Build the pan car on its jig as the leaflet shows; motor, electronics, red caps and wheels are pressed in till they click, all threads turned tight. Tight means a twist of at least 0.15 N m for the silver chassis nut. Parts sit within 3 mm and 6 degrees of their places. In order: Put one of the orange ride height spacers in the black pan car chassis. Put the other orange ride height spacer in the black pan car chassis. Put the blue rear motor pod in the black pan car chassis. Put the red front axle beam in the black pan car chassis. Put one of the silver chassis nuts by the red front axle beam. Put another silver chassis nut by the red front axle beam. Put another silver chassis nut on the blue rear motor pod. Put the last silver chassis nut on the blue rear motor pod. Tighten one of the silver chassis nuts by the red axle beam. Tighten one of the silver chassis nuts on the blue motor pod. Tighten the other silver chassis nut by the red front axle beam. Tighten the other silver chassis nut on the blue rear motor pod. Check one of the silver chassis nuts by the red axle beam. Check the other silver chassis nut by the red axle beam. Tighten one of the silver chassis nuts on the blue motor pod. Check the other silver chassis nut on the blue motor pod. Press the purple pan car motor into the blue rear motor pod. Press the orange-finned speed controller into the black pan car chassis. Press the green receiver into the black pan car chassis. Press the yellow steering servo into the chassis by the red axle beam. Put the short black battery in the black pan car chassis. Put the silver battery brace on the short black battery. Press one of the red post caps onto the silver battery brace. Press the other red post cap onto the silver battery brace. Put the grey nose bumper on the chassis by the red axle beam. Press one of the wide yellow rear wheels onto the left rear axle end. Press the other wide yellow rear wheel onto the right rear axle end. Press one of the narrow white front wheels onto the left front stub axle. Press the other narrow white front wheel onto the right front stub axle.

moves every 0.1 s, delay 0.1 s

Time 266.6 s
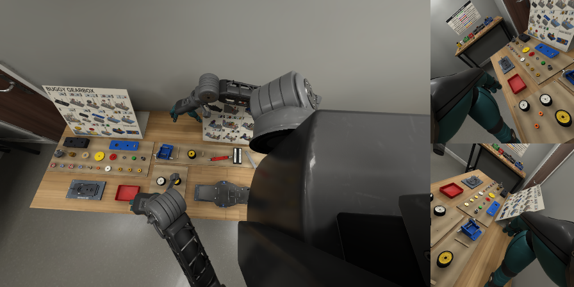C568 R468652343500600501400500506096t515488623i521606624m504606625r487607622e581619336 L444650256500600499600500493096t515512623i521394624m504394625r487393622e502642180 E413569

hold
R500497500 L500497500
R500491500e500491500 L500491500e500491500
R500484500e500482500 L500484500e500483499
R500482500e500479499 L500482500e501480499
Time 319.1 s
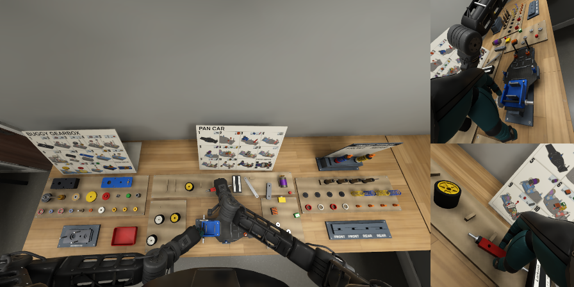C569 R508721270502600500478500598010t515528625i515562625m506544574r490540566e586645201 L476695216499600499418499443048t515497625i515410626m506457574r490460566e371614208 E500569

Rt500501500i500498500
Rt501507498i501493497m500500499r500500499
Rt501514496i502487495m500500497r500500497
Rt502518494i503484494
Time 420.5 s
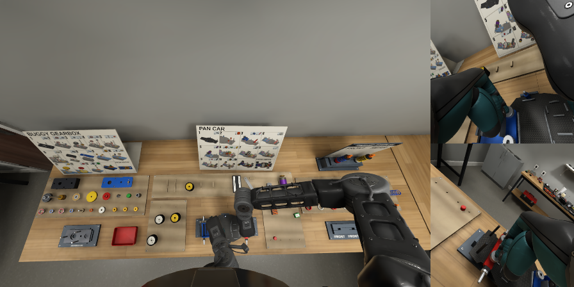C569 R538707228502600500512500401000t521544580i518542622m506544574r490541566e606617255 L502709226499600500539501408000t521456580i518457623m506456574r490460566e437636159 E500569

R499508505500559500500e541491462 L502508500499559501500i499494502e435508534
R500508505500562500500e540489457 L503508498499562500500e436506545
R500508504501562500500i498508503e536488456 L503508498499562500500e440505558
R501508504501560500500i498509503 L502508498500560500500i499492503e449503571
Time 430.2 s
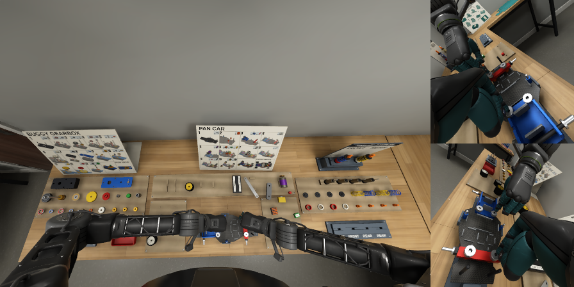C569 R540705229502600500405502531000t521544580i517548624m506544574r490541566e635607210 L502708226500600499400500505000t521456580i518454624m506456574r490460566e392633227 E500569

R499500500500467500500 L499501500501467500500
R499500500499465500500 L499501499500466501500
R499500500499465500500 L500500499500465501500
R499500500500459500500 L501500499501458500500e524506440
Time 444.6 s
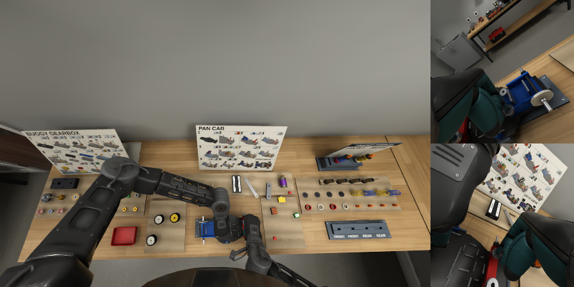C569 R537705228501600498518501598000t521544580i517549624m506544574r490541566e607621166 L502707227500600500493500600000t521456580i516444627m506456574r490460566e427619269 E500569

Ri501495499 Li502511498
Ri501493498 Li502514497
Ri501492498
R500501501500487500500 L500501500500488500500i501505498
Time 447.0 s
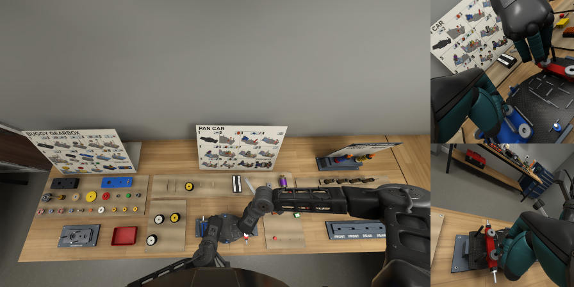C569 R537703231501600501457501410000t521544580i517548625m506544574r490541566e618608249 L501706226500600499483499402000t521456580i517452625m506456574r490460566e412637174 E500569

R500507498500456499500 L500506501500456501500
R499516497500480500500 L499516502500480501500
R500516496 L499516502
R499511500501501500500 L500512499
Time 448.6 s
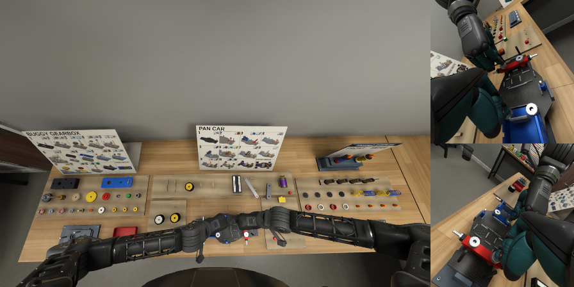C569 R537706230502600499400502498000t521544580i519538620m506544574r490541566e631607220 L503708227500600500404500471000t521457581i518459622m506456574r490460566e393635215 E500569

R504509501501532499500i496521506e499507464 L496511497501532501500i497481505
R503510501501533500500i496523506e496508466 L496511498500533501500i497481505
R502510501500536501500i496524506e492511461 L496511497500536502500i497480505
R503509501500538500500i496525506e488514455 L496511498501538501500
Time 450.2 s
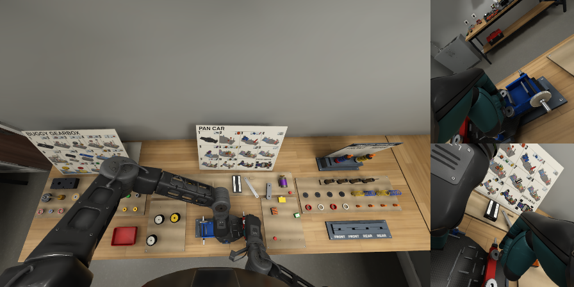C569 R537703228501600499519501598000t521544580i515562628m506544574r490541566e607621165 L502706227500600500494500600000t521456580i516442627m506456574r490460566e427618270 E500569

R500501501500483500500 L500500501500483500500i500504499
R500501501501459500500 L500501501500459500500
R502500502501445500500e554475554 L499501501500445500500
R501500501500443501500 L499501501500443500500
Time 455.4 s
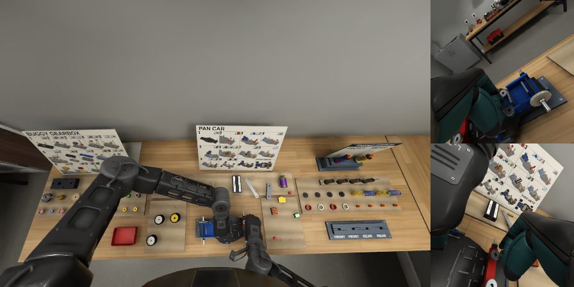C569 R537703228501600499519501598000t521544580i515563628m506544574r490541566e607621166 L502706227500600500494500600000t521456580i516442627m506456574r490460566e427618270 E500569

R500500500500499500500i501491498 L500501500500499500500
R500500501500480500500 L500501500500481500500i500501500
R500501502501457500500 L499502500501457500500i500501500
R501501503501444500500 L499502501501445500500
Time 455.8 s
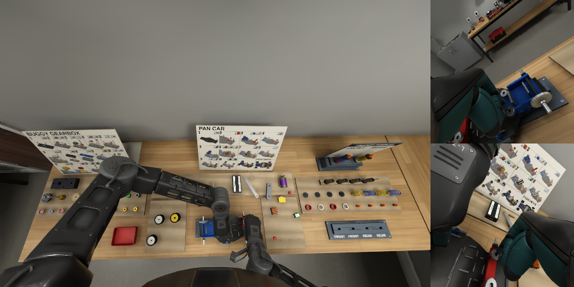C569 R538705227501600499516501599000t521544580i517550625m506544574r490541566e611622167 L503708226500600500491500600000t521456580i517451625m506456574r490460566e425620268 E500569

R500501500500443500500 L499501500500443499500
R500500501500448501500 L499500500500448498500
R500500500500455501500 L499500500500456498500
R500500501500460501500 L500500500500461499500
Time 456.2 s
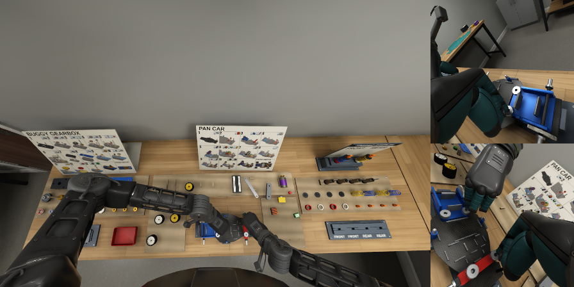C569 R539705228503600500443502582000t521544580i517548625m506544574r490541566e629612188 L502708226499600501424498565000t521456580i517452624m506456574r490460566e404624255 E500569

R500501501500463500500 L500500499500463500500
R500501501500466500500 L499501499501465500500
R500500500499468500500 L498501500501467500500
R500500500499468500500e500494539 L499501500501469500500
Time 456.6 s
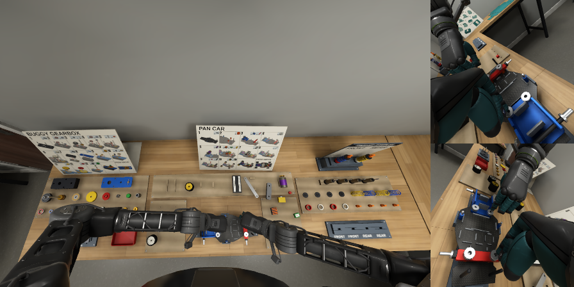C569 R540706229502600501406502534000t521544580i517548625m506544574r490541566e634608206 L502708226499600500400499508000t521456580i517452624m506456574r490460566e394632232 E500569

R499500501500467500500 L499500500501468500500
R498500499499466501500 L500501499501466500500
R499500500499465500500 L500501499501464499500
R500501500500462500500 L500500500501462499500
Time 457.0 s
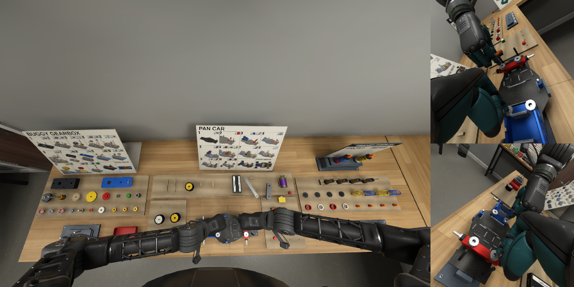C569 R539705230502600501401502489000t521544580i517548625m506544574r490541566e633606223 L502708226499600500407499462000t521456580i517452624m506456574r490460566e393636209 E500569

R498500499500453500500e480508540 L499500499500453500500e528507436
R498500499500444500500 L500501499500444501500
R498499499500439500500 L500501499501439501500e555504437
R499500499500438500500 L500500498501438500500
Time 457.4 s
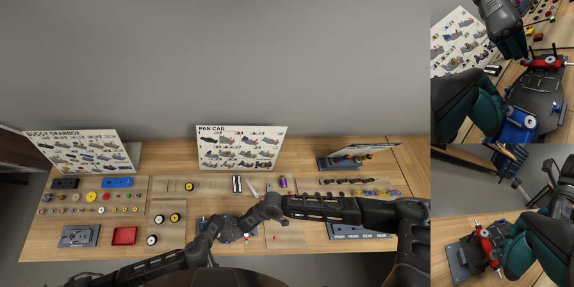C569 R538704231502600501428502431000t521544580i517548625m506544574r490541566e625606241 L501706227500600499450499413000t521456580i517452624m506456574r490460566e403637184 E500569

R499500500500439500500 L500499499501438500500
R499502499500444499500 L501502499500444501500e566499471
R500511497500466499500 L501511501500466501500
R500517496500488499500 L498517504500487501500
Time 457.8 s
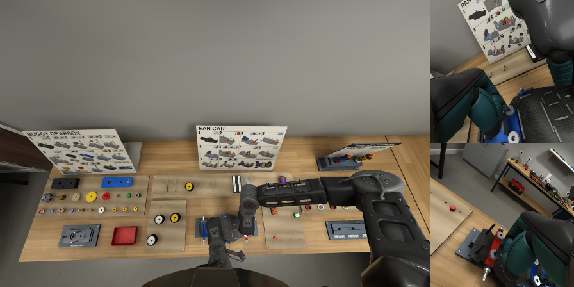C569 R538705230500600501497501400000t521544580i517548625m506544574r490541566e607613257 L502708225500600500525500403000t521456580i517452624m506456574r490460566e429639164 E500569

R500513496 L498513502
R499510501501506500500i500503501 L500512498499506500500i499496501
R498510503501527500500i499505502 L502511498499528501500
R498510503501549501500e537496470 L503511498499550501500i499493503
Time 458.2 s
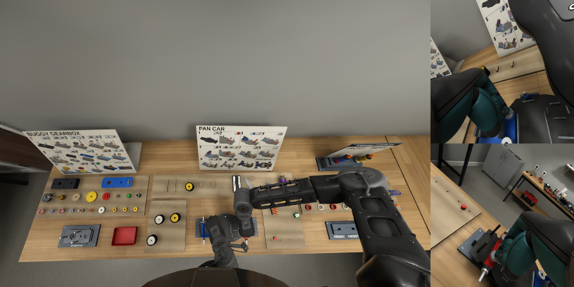C569 R538708228502600500514500401000t521544580i518542622m506544574r490541566e604615258 L501710227500600502542501409000t521456580i518459622m506456574r490460566e433639165 E500569

R498509505501560501500i498507503e544492461 L503510497499560502500i498491504e438504538
R499509506500562500500e541491457 L502510495499562502500i498489505e440502549
R500509505500562500500i498513504e536491455 L502510495499561502500i498490504e447499558
R501509505500559500500i497515505 L501510495499559502500i498486505e457497565
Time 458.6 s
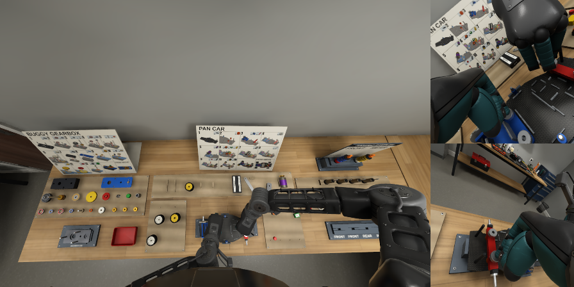C569 R537708228502600500451501413000t521543580i519540621m506544574r490541566e620611244 L503710227500600501478501403000t521456580i519461621m506456574r490460566e409640179 E500569

R502509504500550501500i497517505 L499510496500551501500i497484505e469495564
R502509502501542501500i497517505 L498510495500542501500i497482506
R502509501501538500500i497518506 L497510496500538502500i497481506
R502509501500536500500i497519506 L498511497500536502500i497481505
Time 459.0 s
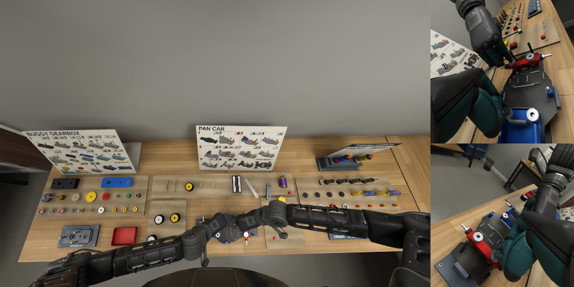C569 R538708230502600500403502477000t521543581i519540622m506544574r490541566e631608227 L504710227500600501413501452000t521457581i518459622m506456574r490460566e395638204 E500569

R502509501500534500500i496520506 L497511497500534501500i497483505
R503509500500533500500e500507460 L496511497500532501500i497482505
R504509499500532500500i496522507e498506466 L496511497500532502500i497478505
R503509499500534500500i496524507e495509466 L497511497500534502500
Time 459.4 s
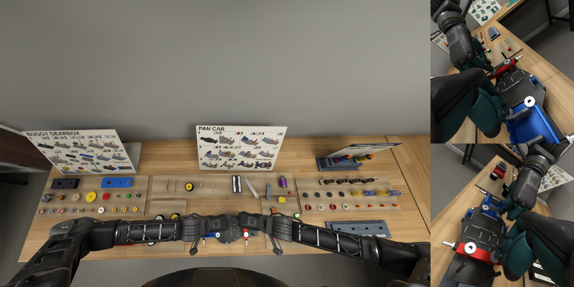C569 R538708230502600500403502524000t521544580i519540621m506544574r490541566e633610209 L504710226501600500400501498000t521457580i518458623m506456574r490460566e395634228 E500569

R503509499500537500500i496525507e491512458 L497511497501537501500i496478505
R503509498500539500500i495526507e486514454 L496511497501539501500i496477505
R503509498500542500500i495528507e480516450 L495511498500542502500
R502509498500547500500i495529507e472520447 L495512498500546502500i496476505
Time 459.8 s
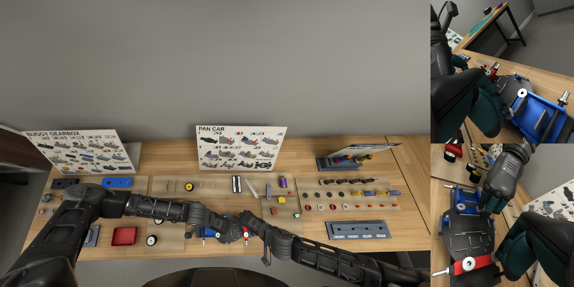C569 R539708230502600499426502567000t521544580i519541622m506544574r490541566e630613194 L504710225500600501412500547000t521457580i518457623m506456574r490460566e404626253 E500569

R501509498501552500500i495529506e463523446 L494512498501551501500i497479505e553484536
R501509498501557500500i495530506 L493512498501556501500i497479505e550498516
R501507497500555500500 L493510499500554501500i497478504e538515497
R499499497500535500500 L494502502500535501500e516518489
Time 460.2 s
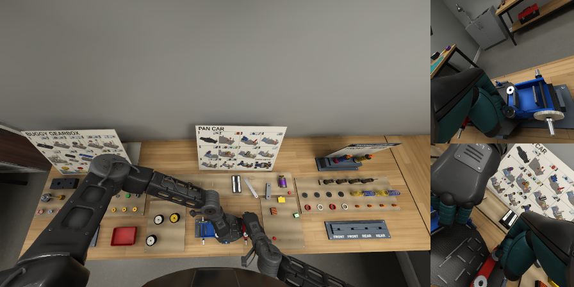C569 R539708229502600499478501597000t521544580i518542622m506544574r490541566e617621173 L504710225500600501454499589000t521456580i517454624m506456574r490460566e424617270 E500569

R499492497i495528505 L495495503500514500500i497480504e498512490
R501493500501503499500 L497494501i498487502e494504495
Ri501494499 Li500504499e497500499
R500499501i502487498 L500499500i502512498
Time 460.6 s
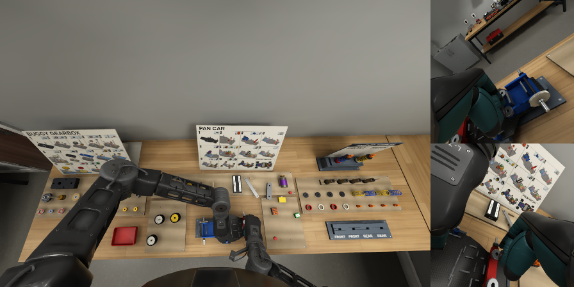C569 R537703228501600499519501598000t521544580i514567628m506544574r490541566e608621166 L502706227500600501494499600000t521456580i515435628m506456574r490460566e426620268 E500569

Ri502487498 Li502512498
Ri501491498
Ri501494498 Li501507498
R501501500501485500500i501496499 L500501500500485500500
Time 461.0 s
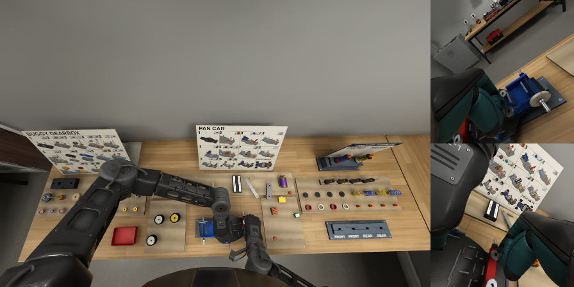C569 R537703228501600499519501598000t521544580i516552626m506544574r490541566e607621166 L502706227500600501495499600000t521456580i517448626m506456574r490460566e426620268 E500569

R501502501501461500500 L500502500500461500500
R501501502501445500500 L500502501500445500500
R500501502500441500500 L500501501500441499500
R500500500499445501500 L500500500500445499500
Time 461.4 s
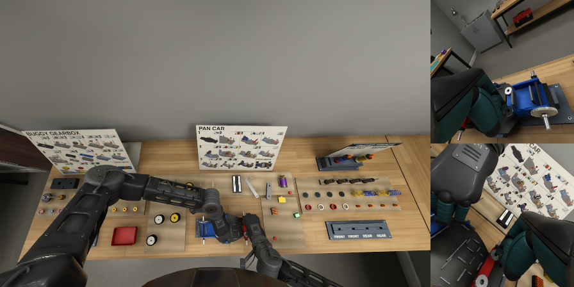C569 R538704229502600500484500599000t521544580i518548624m506544574r490541566e620615177 L502706227499600501460499592000t521456580i517452625m506456574r490460566e413622262 E500569

R500500500500453501500 L499500500500454499500
R500500500500459501500 L499500500500460499500
R500501501500463500500 L499500500501462499500
R500501501499466500500 L499500500501465500500
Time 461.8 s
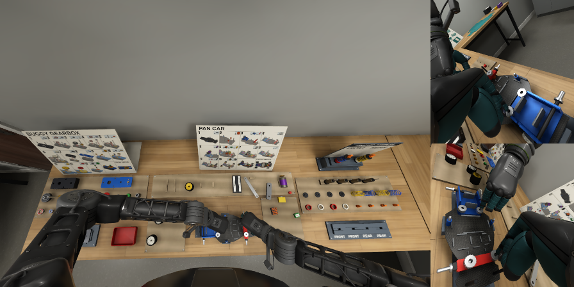C569 R539704229502600500418502557000t521544580i517548625m506544574r490541566e632608198 L501706227499600500406499534000t521456580i517452625m506456574r490460566e396627244 E500569

R500500500499468500500e503493538 L499501500501468500500
R500500501500468500500e500495533 L500501500501469500500
R499500500500467501500 L500501499501468499500
R498500500499465501500 L500501499501465500500
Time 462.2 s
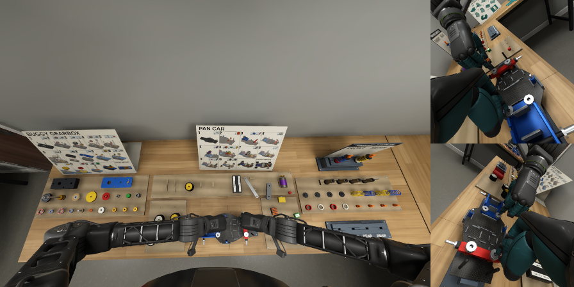C569 R539704230502600501402502519000t521544580i517548625m506544574r490541566e634605213 L501706227499600500400499492000t521456580i517452625m506456574r490460566e391633221 E500569

R498500500499464500500e491501538 L500500500501463500500
R498500499500461500500 L500500499500461500500
R498500498500452500500 L500501499500453500500e530505433
R498500500500444500500 L500501499501444500500
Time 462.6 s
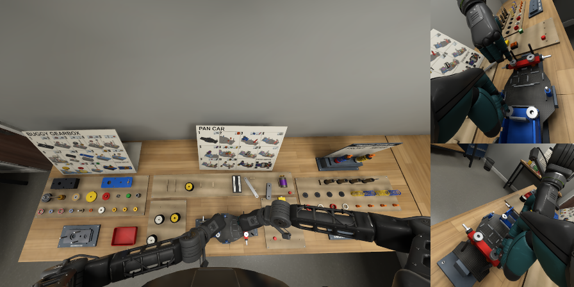C569 R539706230502600501407502463000t521544580i517548625m506544574r490541566e631607228 L502708225499600500421499439000t521456580i517452625m506456574r490460566e396638195 E500569

R499500499500440500500 L500500499501439500500e556501434
R499500498500438500500 L500500498501438501500
R499500500500438499500 L501500500501438501500e570498460
R499502499500444499500 L501501498500444501500
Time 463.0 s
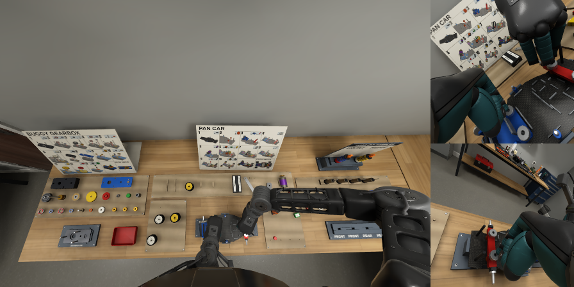C569 R537704231500600501465501406000t521544580i517548625m506544574r490541566e617610248 L501706227500600500492500400000t521456580i517452625m506456574r490460566e416636170 E500569

R500510498500466499500 L500509501500466501500
R500516497 L499515502500487500500
R500512497500498500500 L499512502
R499509500501506500500 L501510499499506500500i499497501
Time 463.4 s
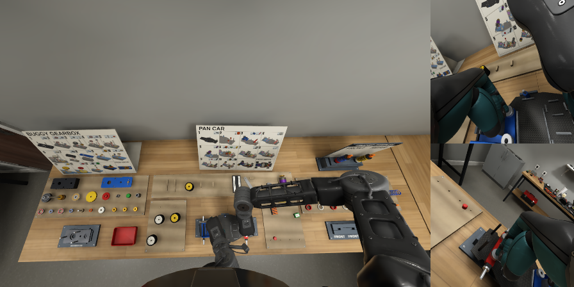C569 R537706230501600500517500401000t521544580i518545623m506544574r490541566e604614257 L501708227499600501544501410000t521456580i518456623m506456574r490460566e434636163 E500569

R498509502501528500500 L503510499499528501500i499495502
R498509503501549501500i499505502 L504510499499550501500i499494502e446507525
R498509504501560501500i498506502 L503509498499561501500i499493503e435506538
R499508505501562500500 L503509498499562501500e438504548
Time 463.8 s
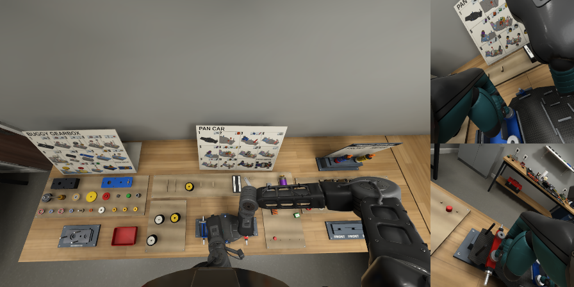C569 R538708228502600500482500402000t521544580i518542622m506544574r490541566e613615249 L502710227500600501511501401000t521456580i518459622m506456574r490460566e424639166 E500569

R500508505501563500500i498508503 L503509498499562501500i499492503e445502560
R501508505500560501500 L502509496499560501500i498490503e454500570
R502508504500552501500i498510503 L501509495500552501500i498488504
R503508503500543500500i497511504 L500509495500544501500i498487504
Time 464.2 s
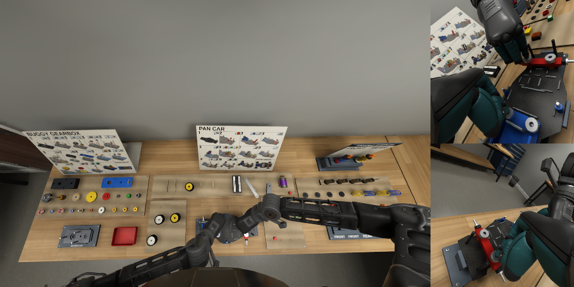C569 R538708229502600500419502442000t521543581i519540622m506544574r490541566e628610231 L503710227500600501438500421000t521457581i519460622m506456574r490460566e401639190 E500569

R503507502501539500500i497513505 L499509496500539501500i498487504
R503508501501536500500i497514505 L499509496499536501500i498486505
R503507500500534501500i497515505e503505459 L498509496499534501500i497485505
R503507500500533500500i496516505e500505463 L498509497500534501500
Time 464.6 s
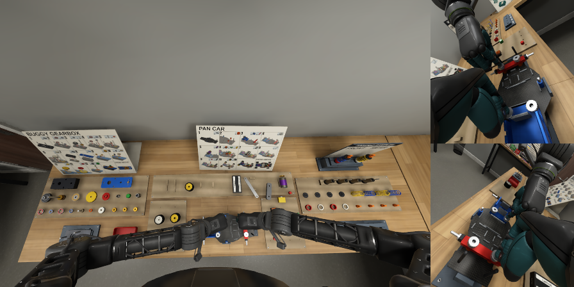C569 R537707231502600500400502505000t521543581i519540621m506544574r490541566e632608216 L503709228500600501403500477000t521457581i518459622m506456574r490460566e393635216 E500569

R503507499500534500500i496520506e497506465 L498509497500534501500i497483505
R502507499500536500500i495522506e493509461 L497509497500535501500i496479506
R502507499500538501500i495523507e489511454 L496509497500537501500i496478506
R502506499500539501500i495523507 L495509497501539501500i496478506
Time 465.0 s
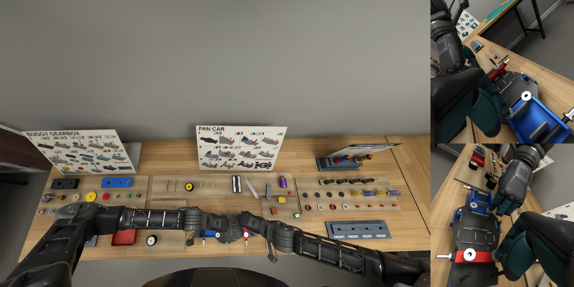C569 R539709229502600500413502549000t521544580i519541621m506544574r490541566e632612200 L504711226500600500403500525000t521456580i518458622m506456574r490460566e398631239 E500569

R502506499500545500500i495524507 L495509498501545501500i496477506
R502507499500552500500e464521440 L495510497500552502500e551481548
R502507499500557500500i495524506e453523439 L495510498500557502500
R502507499500560501500e441523442 L495510498500560501500i497481505e555499518
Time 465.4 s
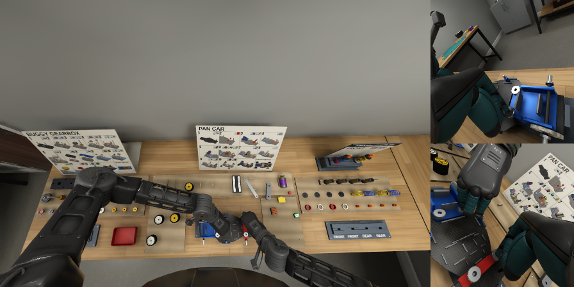C569 R539709229502600499449502586000t521544580i518543622m506544574r490541566e623617179 L504710225500600501429500571000t521456580i518455623m506456574r490460566e414621263 E500569

R501502498501547500500e450515456 L495505500500546500500e537505505
R500494497501524500500 L495497502500523500500i497482504e514502501
R501491500i496519504 L496494502i497483504
Ri497516502 L498495500
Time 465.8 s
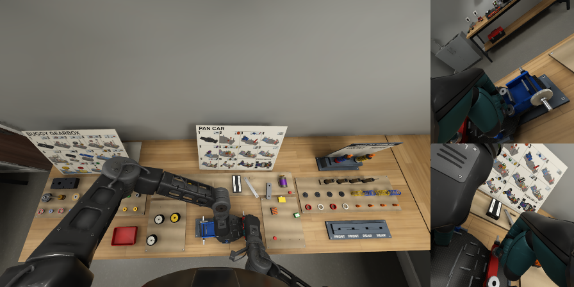C569 R537705227501600498518501598000t521544580i517551625m506544574r490541566e605620162 L502708227499600501493499600000t521456580i516445626m506456574r490460566e428619270 E500569

R501498501i501492498 Li501509498
Ri502488497 Li502515497
Ri501490498 Li502514497
Rt500501503i500502501
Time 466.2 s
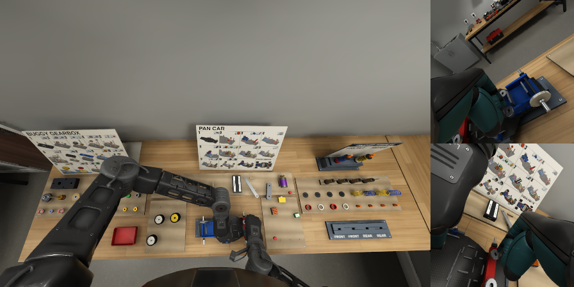C569 R538703228501600500519500598000t521544580i517551625m506544574r490541566e605620162 L502706227499600501494499600000t521456580i516444627m506456574r490460566e427618270 E500569

Rt499498520i498520504 Li501504499
Rt497479539i498539503
Rt495455538i498548498
Rt496451522i500538495
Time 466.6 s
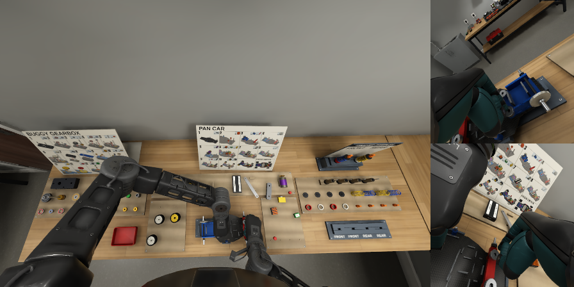C569 R538703228501600500519500598000t520544594i516560628m506544574r490541566e605620162 L502706227499600501494499600000t521456580i517452625m506456574r490460566e427618270 E500569

Rt497464504
Rt499483498
Ri500506498
hold
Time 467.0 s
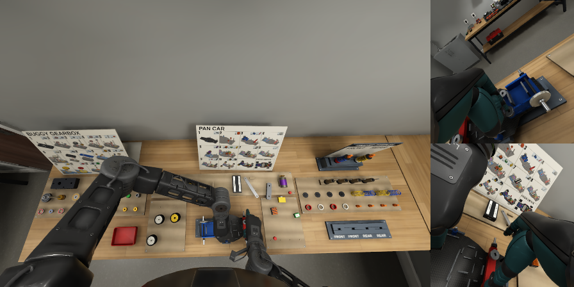C569 R538704228501600500519500598067t515490624i515601625m506544574r490541566e605620162 L502706227499600501494499600000t521456580i518452625m506456574r490460566e427618270 E500569

Rt500501500i500499500
R500498499500496501500t500511501i500488500 L497496501500495500500
R500495498499488503500t500516501i500489500 L492489502500487500500
R501491497499480506500t500514501i500492499 L486487504500478500500
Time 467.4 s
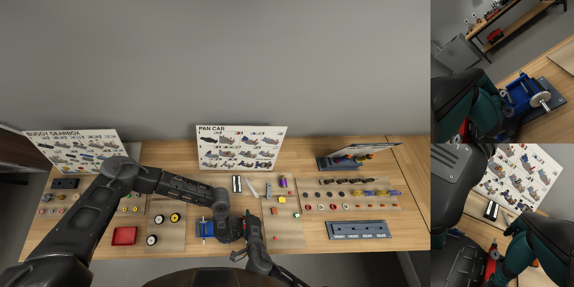C569 R538703228501600500517500599064t515492624i515597626m506544574r490541566e606619162 L501706227499600501492499600000t521456580i518452625m506456574r490460566e426618270 E500569

R502489497499474509500t500512500i500490499 L483490505500471500500
R502488496498470510500t500513500i500488500 L480493505499467499500
R501489496497469509500t500507500i500493500 L479494505499465499500
R500492496495468509500t501514499i501487499m500500499r500500498 L478494506500465500500
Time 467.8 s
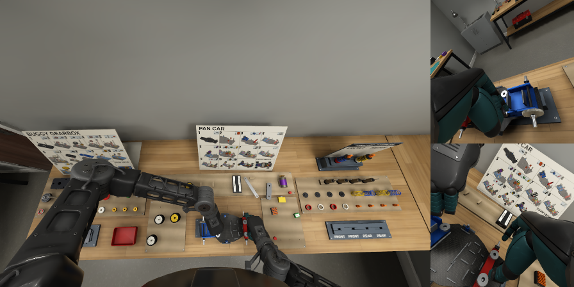C569 R538699227491599495482503598038t515510624i515582625m506544574r490541566e622610173 L495701229499600500454500589000t521456580i518452625m506456574r490460566e408615266 E500569

R500495496494468509500t500502500i500497500m500499500r500499500 L478494505500465500500
R500497497494470508500t500502500m500499500 L480495505500468500500
R500500497494474506500m500500501r500500501 L482496503500472500500
R500501498495477505500 L485496504500475500500
